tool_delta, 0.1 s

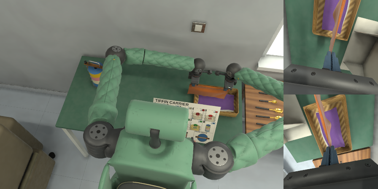R 489 1455 894, -1 100 1, 21 -1 98, 2. L 284 1454 935, 0 100 0, -21 0 -98, 2. Base. Camera 1672, -4 86 51, 100 5 0

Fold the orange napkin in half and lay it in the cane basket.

R501500500500500500503 L499500500500500500503 B502468500
